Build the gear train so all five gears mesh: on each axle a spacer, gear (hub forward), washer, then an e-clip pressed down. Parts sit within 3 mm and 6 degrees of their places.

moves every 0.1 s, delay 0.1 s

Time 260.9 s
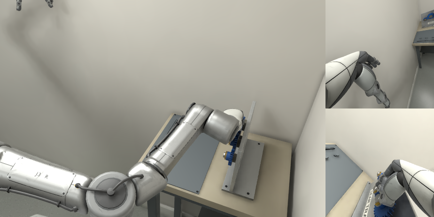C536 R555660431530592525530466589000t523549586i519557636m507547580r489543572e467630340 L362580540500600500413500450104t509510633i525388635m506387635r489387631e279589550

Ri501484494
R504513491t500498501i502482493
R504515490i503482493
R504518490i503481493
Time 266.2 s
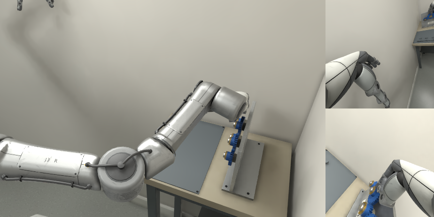C536 R559649441528593523531468590000t522547587i519549634m507547580r489543572e471623353 L363580540500600500413500450104t509510633i525388635m506387635r489387631e280589550

hold
R500502498
R501504498501500499500
R501505498
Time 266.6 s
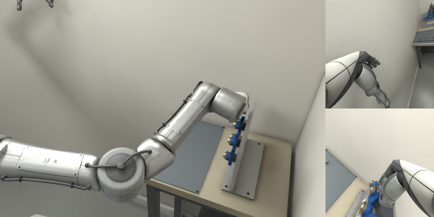C536 R559650441529593523531468590000t522547587i519549634m507547580r489543572e471623353 L363580539500600500413500450104t509510633i525388635m506387635r489387631e280589550

R500504498i500502501
R500503499
R500503499
R500504498i499501500
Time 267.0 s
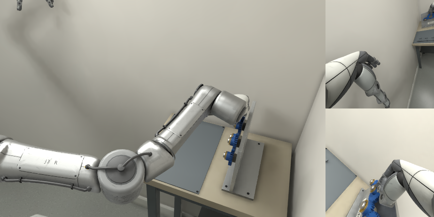C536 R560652441529593524531467589000t522548587i519551634m507547580r489543572e470625352 L363580539500600500413500450104t509510633i525388635m506387635r489387631e280589550

R500506498i499501500
R500508498
R501509497i499502501
R501511497i499503501
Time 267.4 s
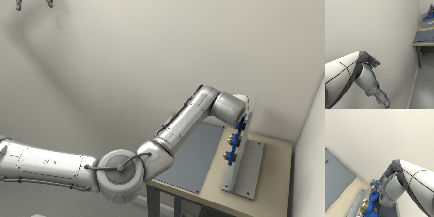C536 R560652441530592525530466589000t522548587i519551634m507547580r489543572e470625353 L363580540500600500413500450104t509510633i525388635m506387635r489387631e280589550

R502513497i500501500
hold
hold
Ri500498500
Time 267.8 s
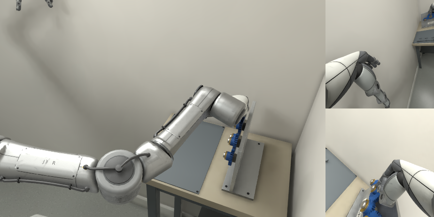C536 R560652440530592525530466589000t522548587i518554635m507547580r489543572e470626353 L362580540500600500413500450104t509510633i525388635m506387635r489387631e280589550

Ri500498499
Ri500497499
R502511498
R501506499
R500501499i499500500
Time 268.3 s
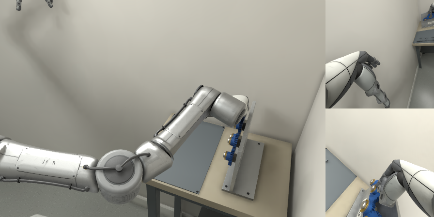C536 R560652441530592525530466589000t522548587i518553635m507547580r489543572e470626353 L362580540500600500413500450104t509510633i525388635m506387635r489387631e279589550

R500497500i500499500e500494501
R500493502i500499500
R501492507i501496499
R503494514i500499500
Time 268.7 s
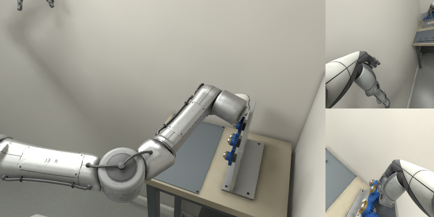C536 R560651441529593524531467589000t522548587i519552635m507547580r489543572e471624353 L363580539500600500413500450104t509510633i525388635m506387635r489387631e280589550

R507502521
R508509524
R507513521
R505511514
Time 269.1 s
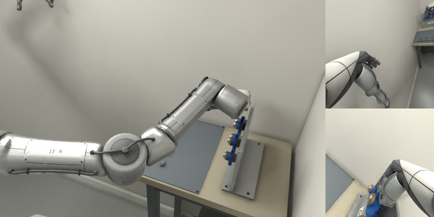C536 R563653450529593524530467589000t522548587i519551634m507547580r489543572e471623364 L363580540500600500413500450104t509510633i525388635m506387635r489387631e280589550

R502506506
hold
hold
hold
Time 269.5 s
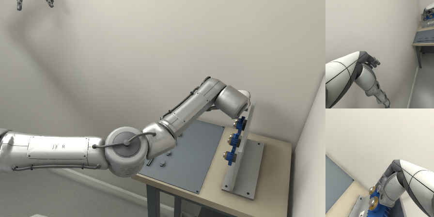C536 R565655453529593524531467589000t522548587i519551634m507547580r489543572e471623370 L363580540500600500413500450104t509510633i525388635m506387635r489387631e280589550

R499501498
R499503498499501500500
R499504497
R499504498
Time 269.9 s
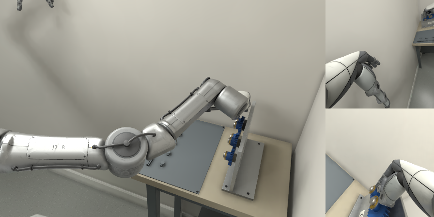C536 R565656453529593523531468589000t522548587i519550634m507547580r489543572e471623370 L363580540500600500413500450104t509510633i525388635m506387635r489387631e280589550

R499504498
R499504498
R499504498
R499506497
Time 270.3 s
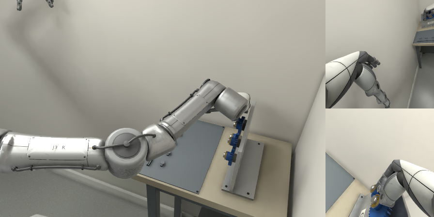C536 R565657452529593523531468589000t522548587i519551634m507547580r489543572e471624370 L363580540500600500413500450104t509510633i525388635m506387635r489387631e280589550

R500507497i500501500
R501509497
R501511498i500502501
R501512497
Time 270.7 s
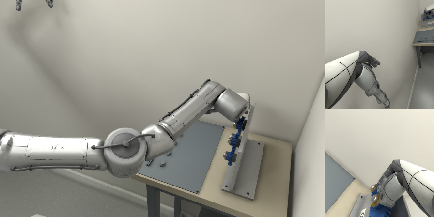C536 R565658452530592524531467589000t522548587i519551634m507547580r489543572e471624371 L363580540500600500413500450104t509510633i525388635m506387635r489387631e280589550

hold
R501512497
R501512498499500501500
hold
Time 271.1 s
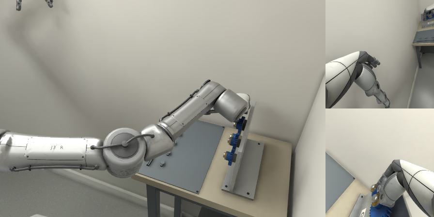C536 R565658452530592524531467589000t522548587i519552635m507547580r489543572e471625371 L362580539500600500413500450104t509510633i525388635m506387635r489387631e280589550

Ri499500500
R501507499
R500502499
R499498500
R497493500
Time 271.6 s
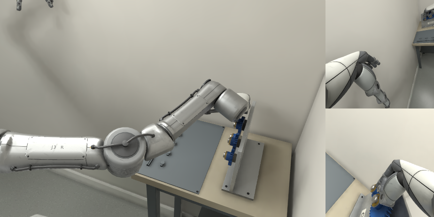C536 R565658452529593524531467589000t522548587i519552635m507547580r489543572e471624371 L363580540500600500413500450104t509510633i525388635m506387635r489387631e280589550

R491486498496501498500
R483481496493502496500
R470482494489504493500i500499500e501495467
R460486493487505492500e500494464
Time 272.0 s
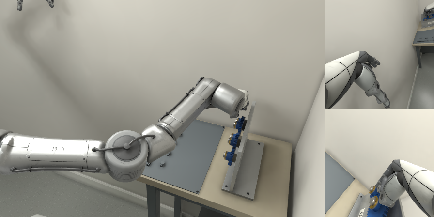C536 R562653452532593518532472590000t522548587i518552635m507547580r489543572e471623365 L363580540500600500413500450104t509510633i525388635m506387635r489387631e280589550

R453489492485505491500e499495469
R452490491485504492500
R453492491485505492500
R457493491485505492500
